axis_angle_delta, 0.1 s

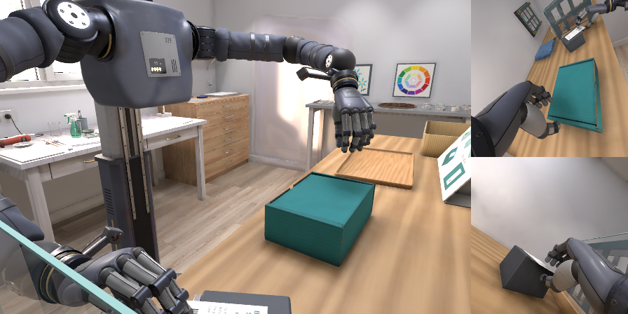R 550 -415 927, 86 11 -50, 50 7 87, 26, tips 15 26 125, 21 67 125, 4 67 125, -12 68 122, -27 70 110. L 592 112 1017, 4 -8 -100, -53 84 -9, 43, tips 15 -18 124, 21 -75 126, 4 -75 125, -13 -76 122, -28 -78 109. Base. Camera 755 -584 1195, -54 79 -29, 83 56 -2

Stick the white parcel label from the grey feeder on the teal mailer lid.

right position: 0.0 0.0 0.0; gripper: 2.4; thumb: 0.0 0.3 0.0; index: 0.0 -0.2 0.0; middle: 0.0 -0.2 0.0; ring: 0.0 -0.3 0.0; little: 0.0 -0.3 0.0
left position: 0.0 0.0 0.0; gripper: 4.2; thumb: 0.0 0.0 0.0; middle: 0.0 0.1 0.0; ring: 0.0 0.0 0.0; little: 0.0 0.0 0.0
base: 0.0 0.0 0.0
